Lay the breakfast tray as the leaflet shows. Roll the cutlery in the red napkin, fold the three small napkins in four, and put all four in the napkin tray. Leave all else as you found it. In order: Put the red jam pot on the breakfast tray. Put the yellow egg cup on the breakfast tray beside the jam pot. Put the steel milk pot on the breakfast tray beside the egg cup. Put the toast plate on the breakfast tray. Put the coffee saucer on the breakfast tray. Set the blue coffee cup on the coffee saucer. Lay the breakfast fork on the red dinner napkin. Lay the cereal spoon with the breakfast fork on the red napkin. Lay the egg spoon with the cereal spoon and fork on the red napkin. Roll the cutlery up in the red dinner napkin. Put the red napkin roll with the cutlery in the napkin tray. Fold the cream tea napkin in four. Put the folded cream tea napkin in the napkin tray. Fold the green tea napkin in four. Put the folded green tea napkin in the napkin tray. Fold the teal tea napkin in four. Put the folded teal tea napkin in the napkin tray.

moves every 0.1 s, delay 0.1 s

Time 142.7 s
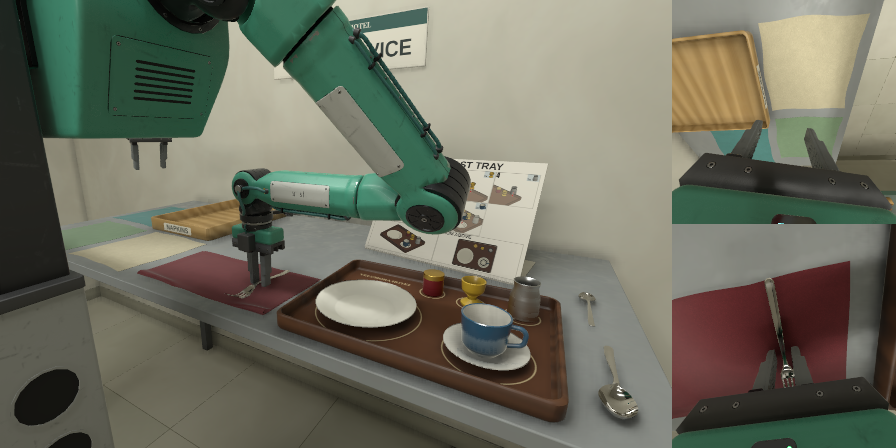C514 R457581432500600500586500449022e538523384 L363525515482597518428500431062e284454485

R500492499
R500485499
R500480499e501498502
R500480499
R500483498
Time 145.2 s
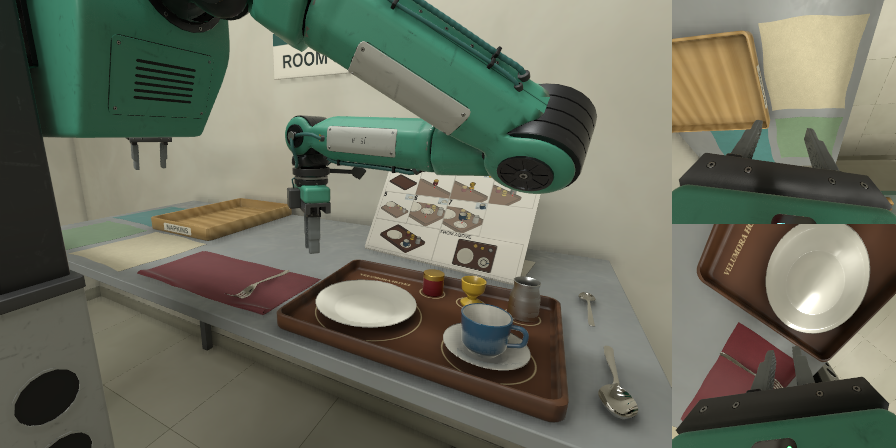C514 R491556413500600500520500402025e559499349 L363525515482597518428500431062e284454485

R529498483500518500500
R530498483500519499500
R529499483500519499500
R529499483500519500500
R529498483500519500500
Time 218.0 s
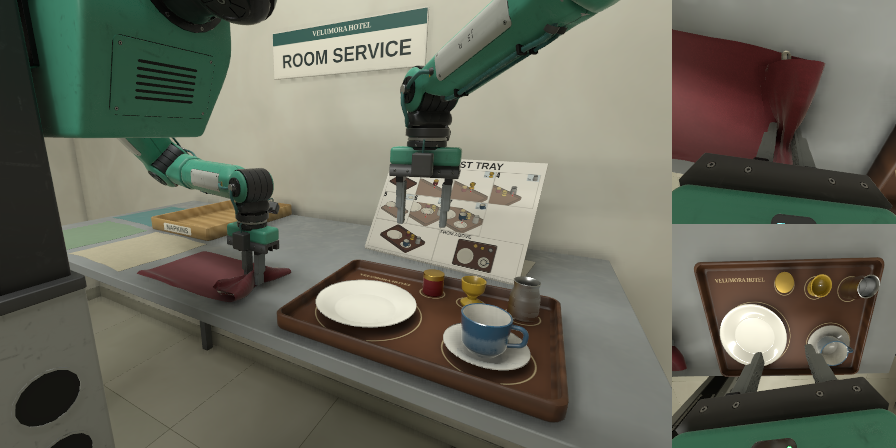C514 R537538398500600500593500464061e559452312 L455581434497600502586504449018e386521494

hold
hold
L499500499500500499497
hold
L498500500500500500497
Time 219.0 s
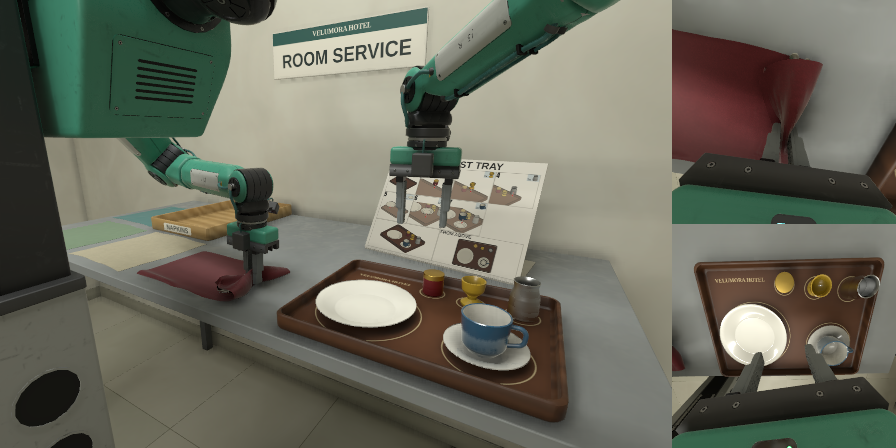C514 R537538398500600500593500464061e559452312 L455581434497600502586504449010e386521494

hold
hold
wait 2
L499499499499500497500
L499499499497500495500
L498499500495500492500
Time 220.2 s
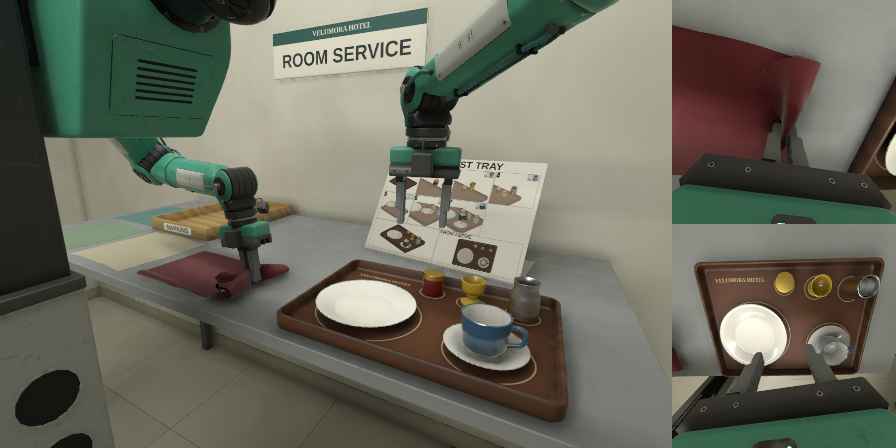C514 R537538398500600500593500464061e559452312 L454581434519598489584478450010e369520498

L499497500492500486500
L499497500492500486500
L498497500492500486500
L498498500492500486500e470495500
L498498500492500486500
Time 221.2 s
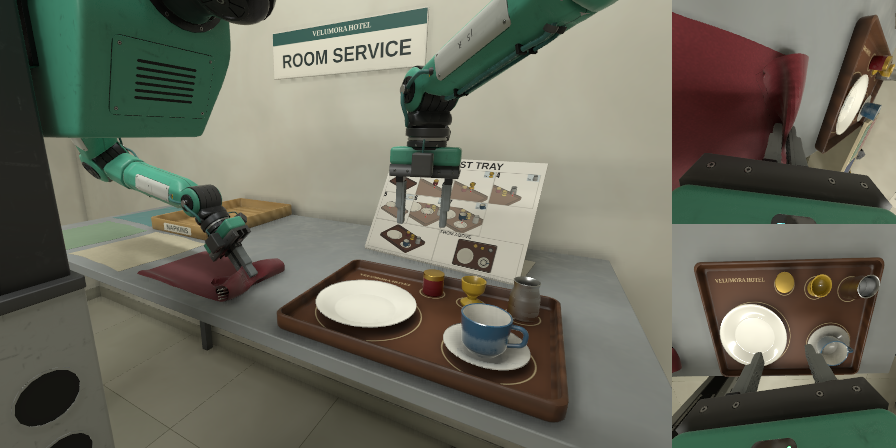C514 R537538398500600500593500464061e559452312 L453579434561570463560428464007e339517497

L498498500493499487500
L498499500494499489500
L499499499494500490500
L499499500495500492507
L499499500497500494500
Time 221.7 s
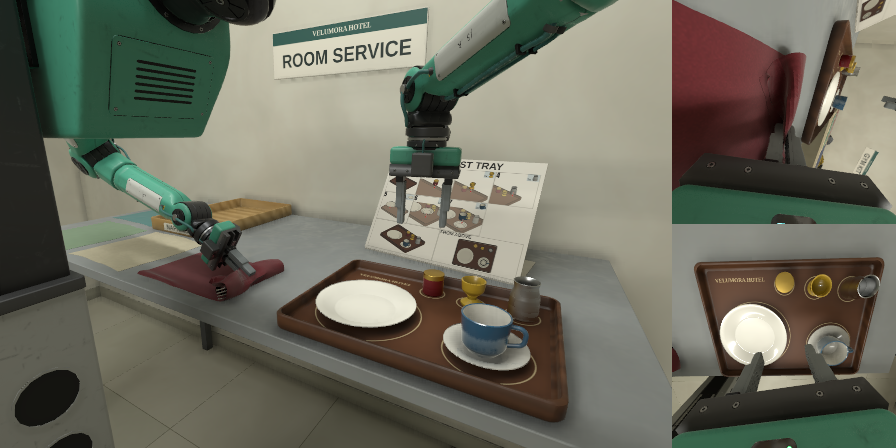C514 R536538398500600500593500464061e559452312 L453578435574551456544414474005e336514498

L498499501498500496500
L498499500
hold
L499499499500500499500
hold
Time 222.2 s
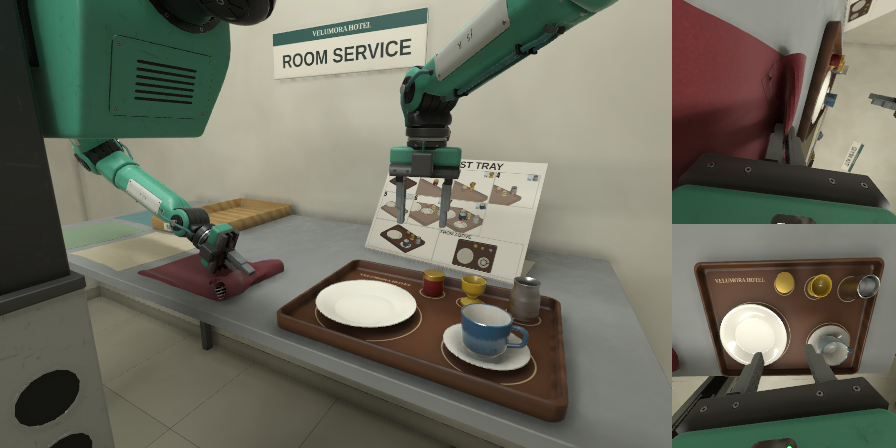C514 R537538398500600500593500464061e559453312 L453578435576546454540411477005e336513499

hold
L498499500500500500510
L497499501500500500517
L496498501
L496497501
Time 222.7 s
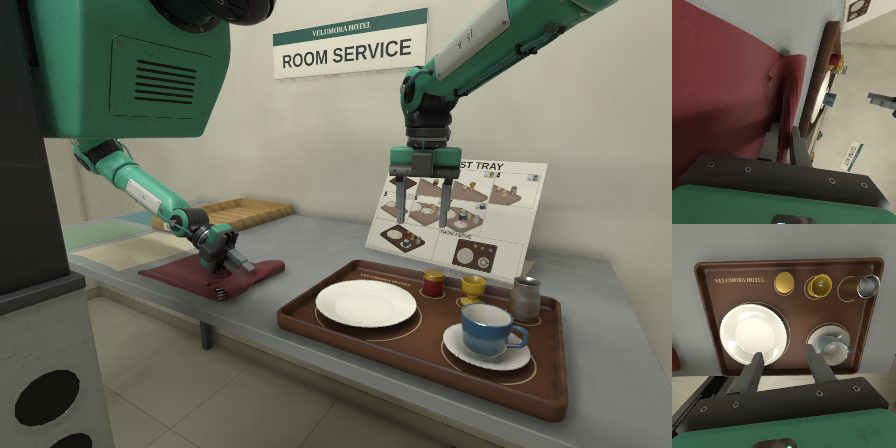C514 R537538398500600500593500464061e559453312 L452578435577545454539411477022e336513499

L497497501
L498498500
L498498500
hold
hold
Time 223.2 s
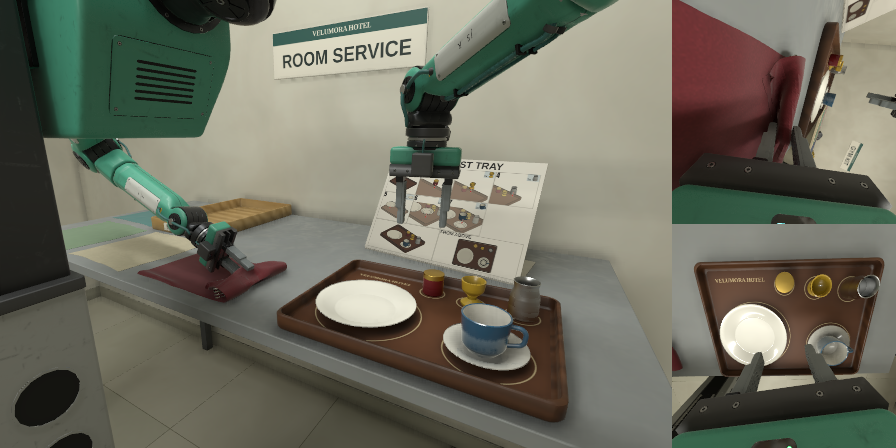C514 R537538398500600500593500464061e559453312 L451577436577545454539411477022e335512500

L499500499
hold
hold
hold
L492497504
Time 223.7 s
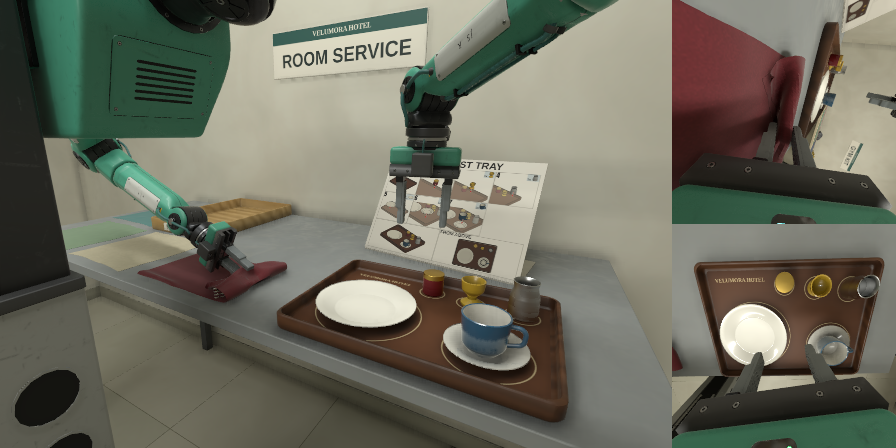C514 R537538398500600500593500464061e559453312 L451577436577545454539411477022e335512500

L485495508
L481494510
L482494509500500501506
L485493507502500504500
L489491505505501507507e490490502
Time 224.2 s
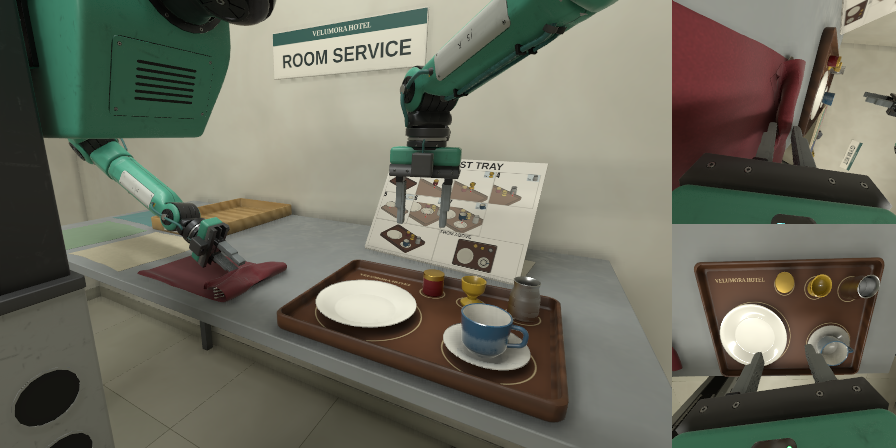C514 R536538398500600500593500464061e559453312 L444575440576547455540412477028e330504503

L492489503507501511500e491495499
L494487502508500515506e496498499
L496487501509500516500
L498489500510500516504
L501494499510500517500
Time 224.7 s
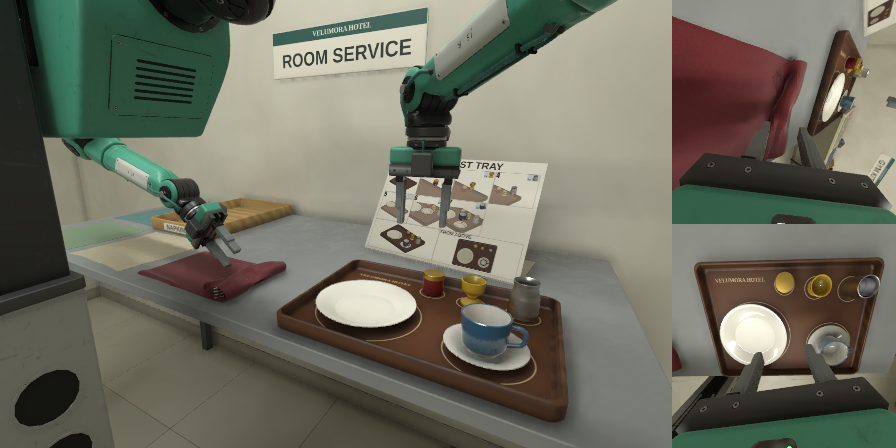C514 R536538398500600500593500464061e559452312 L441569442562569462559427465045e329504503

L504499497509500517503
L506501496510500517500e542511508
L506501495510500517504e546510508
L505500496510500517500e549507507
L504500496510500517503e550506505
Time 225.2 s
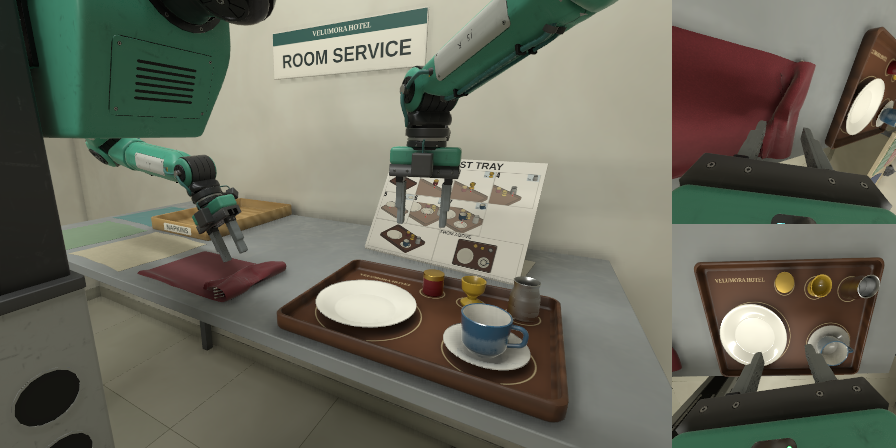C514 R537538398500600500593500464061e559452312 L444569440538589477577455454051e350509506

L505500496510501516500e552505502
L505500496509500516504e552504500
L504499496509500517500
L504499497510500517500
L504498497509501515500
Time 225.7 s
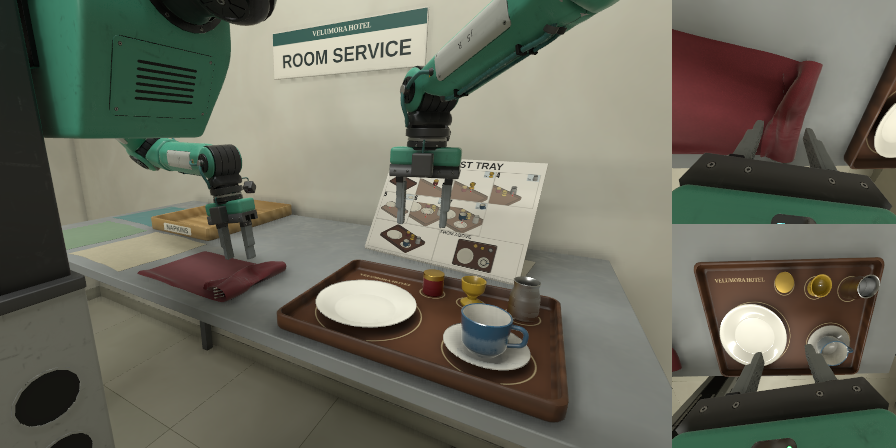C514 R537538398500600500593500464061e559453312 L447569438510599494585489449058e377511505

L504498497508500513504
L503498497507500511500
L502499497506500510500
L501499498504500507500
L500498499503500505500
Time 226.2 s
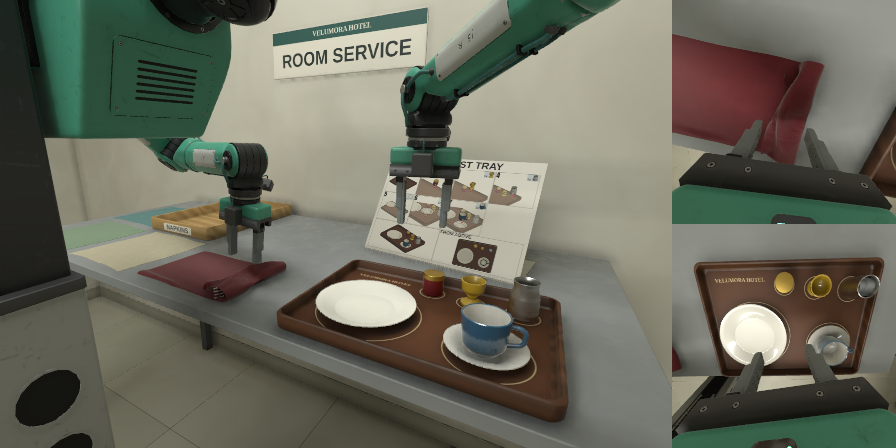C514 R537538398500600500593500464061e559453312 L450568437488599507585514449062e393512500

L499499499
hold
hold
L499499500
L499500500500500500506
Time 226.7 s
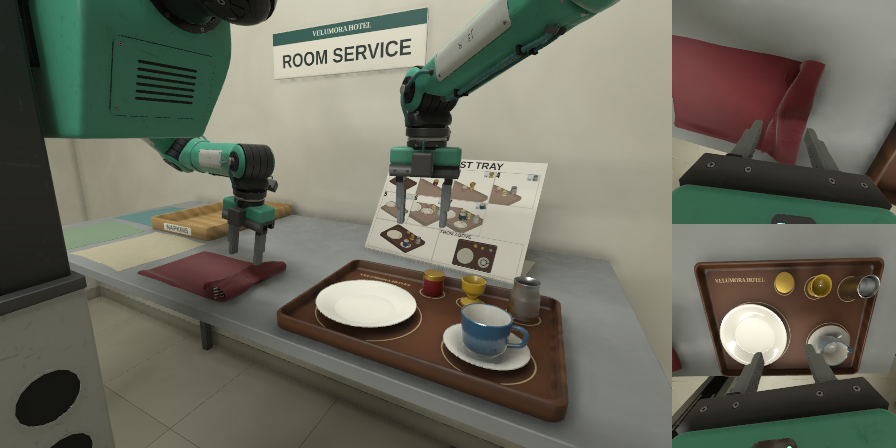C514 R537538398500600500593500464061e559453312 L450568437485598509585517449062e394512499

L500505499501500502500
L502510498502500504506
L503514497503500505500
L503515497503500506500e518498493
L501515498503500504500e515496496
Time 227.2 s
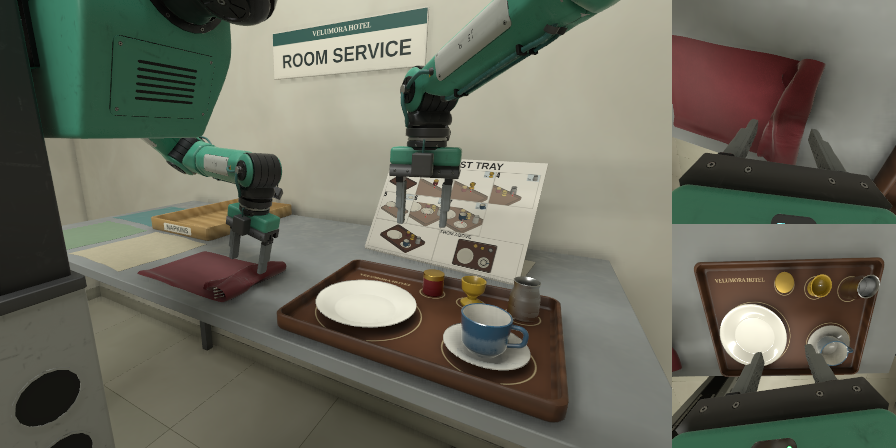C514 R537538398500600500593500464061e559452312 L451574436478597513583525450075e400513496

L499513500502500502500
L497511500
L496508501
L497505500
hold
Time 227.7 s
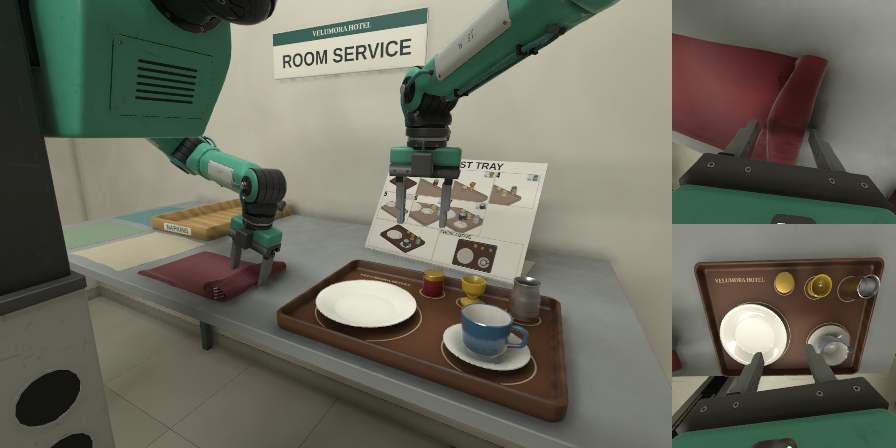C514 R536538398500600500593500464061e559452312 L451579436476596514582528451075e401513495

hold
hold
L499499500500500500497
hold
L499500500500500500497
hold
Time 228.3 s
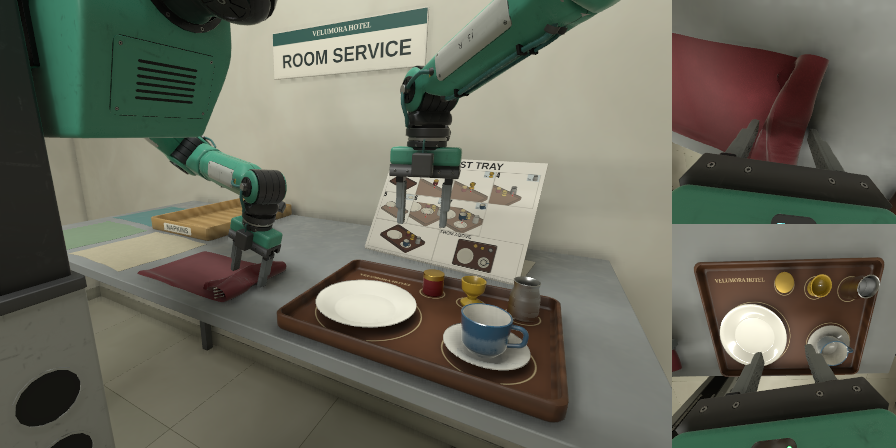C514 R537538398500600500593500464061e559452312 L451579436476596514582528451069e401513495

L499499500500500500497
L499499500
L499499500500500500497
L499500499
L499501499500500499497
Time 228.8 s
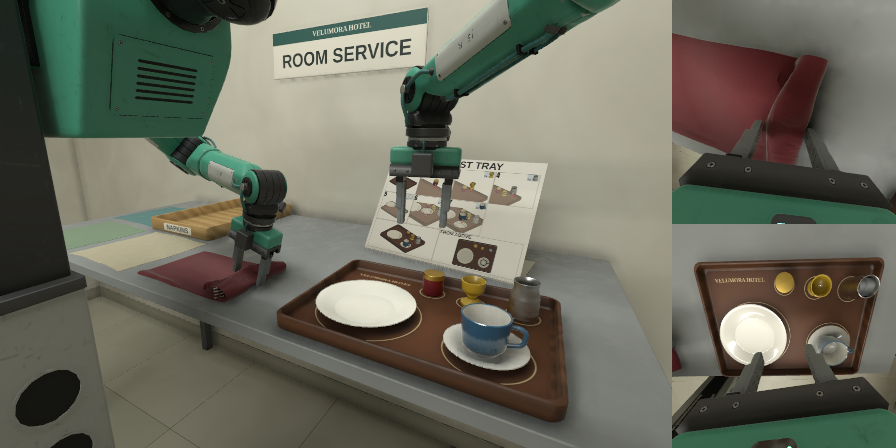C514 R537538398500600500593500464061e559452312 L451579436476596514582528451063e401513495

hold
L499501500500500500497
L499502500
L499502500500500500497
L499501499
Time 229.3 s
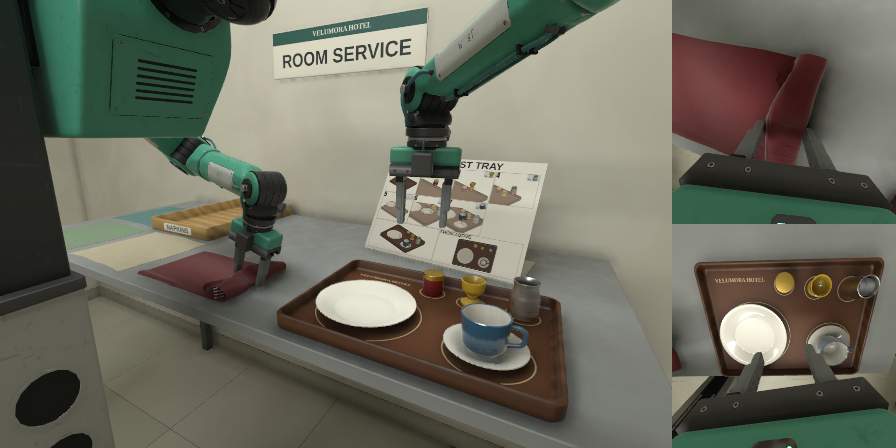C514 R537538398500600500593500464061e559452312 L451580436476596514582528451054e401514495

L499501499500500500497
L499501499
L499502500500500500497
hold
L499502500500500500497
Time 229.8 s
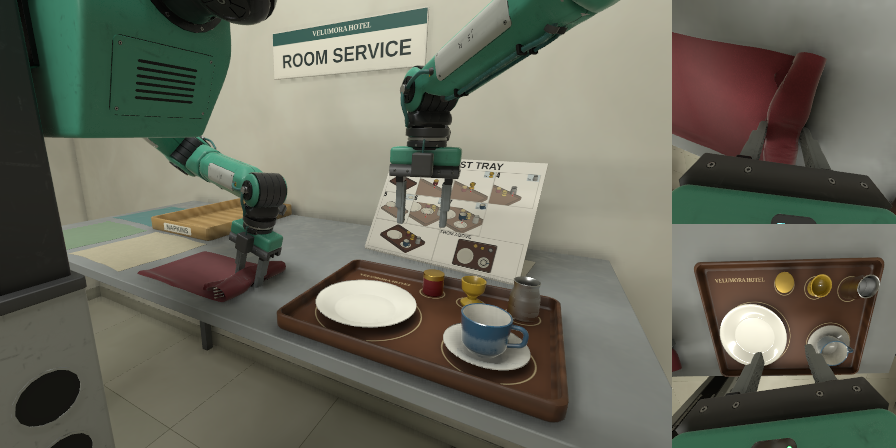C514 R537538398500600500593500464061e559452312 L451581436476596514582528451047e401514494

R499499500
L499501500500500500497
hold
L498501500500500500497
hold
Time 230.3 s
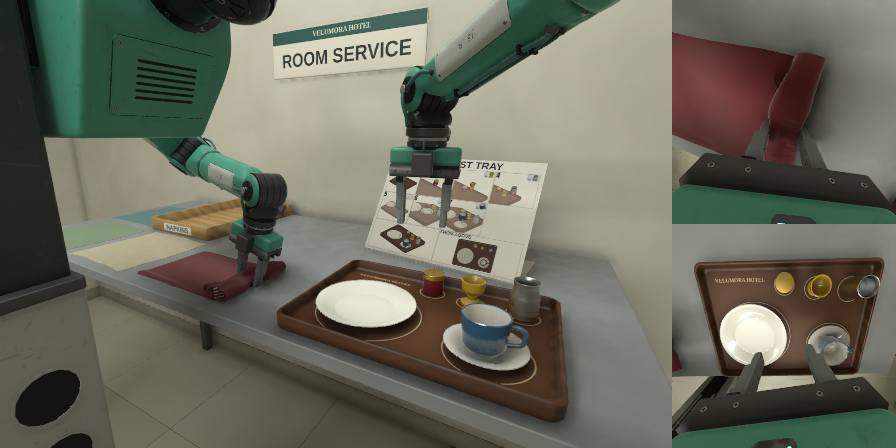C514 R537538398500600500593500464061e559452312 L451581436476596514582528451038e401514494

L498500500500500500497
hold
L499500500500500500497
hold
L499500500500500500497
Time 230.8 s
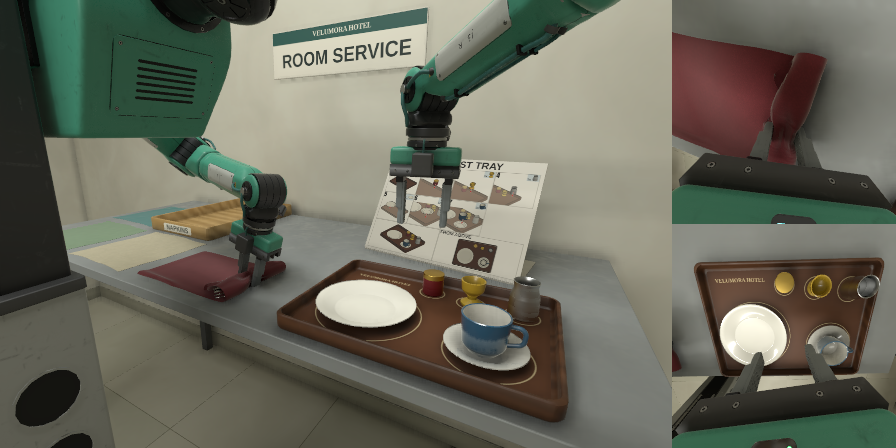C514 R537538398500600500593500464061e559452312 L451581436476596514582528451032e400514494

hold
L499499499500500500497
hold
L499499499500500500497
hold
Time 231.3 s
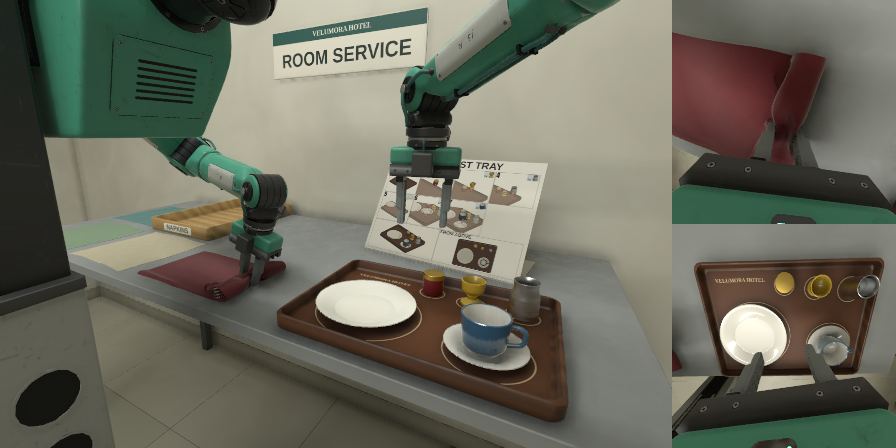C514 R537538398500600500593500464061e559452312 L451582436476596514582528451023e401514494

L499500500500500500497
hold
L499499500500500500497
hold
L499499500500500499497
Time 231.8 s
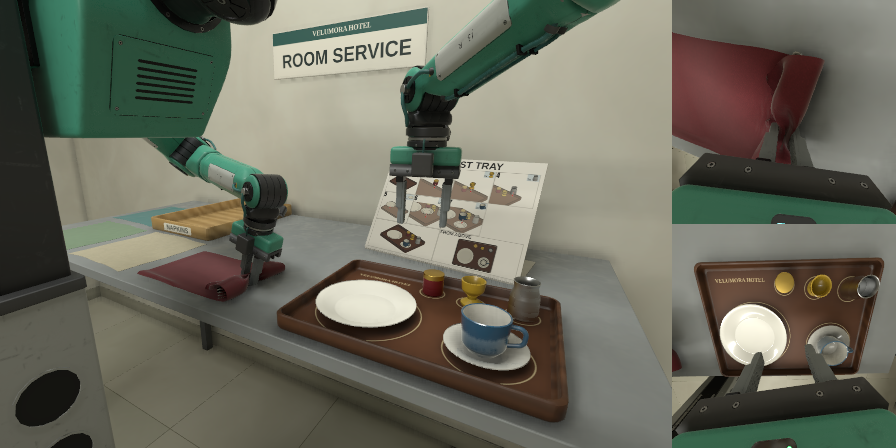C514 R537538398500600500593500464061e559452312 L451581436476596514582528451017e401514494

hold
L498500500500500500497
hold
L499500500501500500497
hold
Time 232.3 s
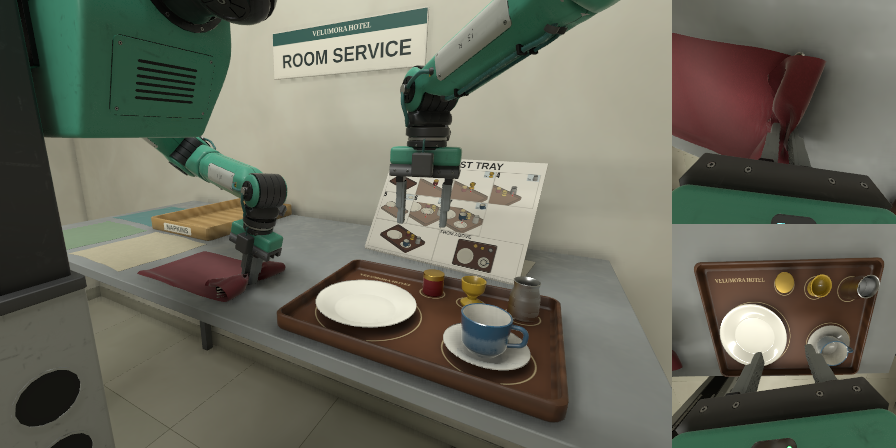C514 R537538398500600500593500464061e559452312 L451581436476596514582528451012e401514494

L498500500500500500500
hold
hold
hold
hold
L499500499499500497500
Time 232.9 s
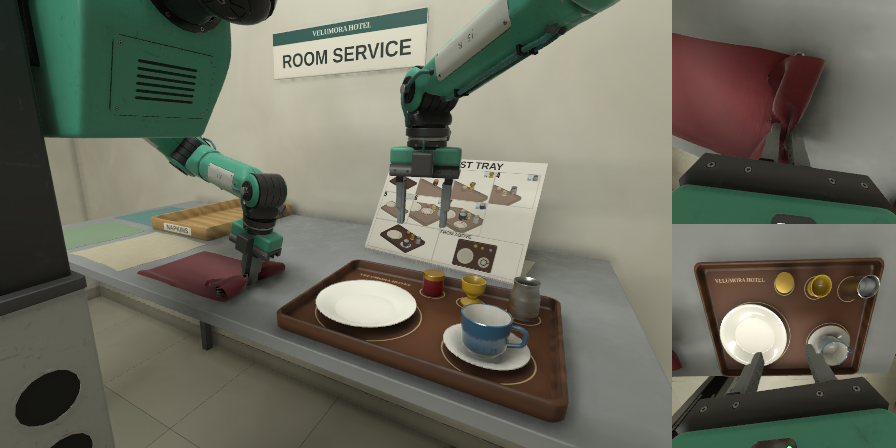C514 R537538398500600500593500464061e559452312 L451581436476596514582528451012e400514495

L499500499497500494500
L498499500494500491500
L498499501493500488500
L498499500492500486500
L498498500491500485500
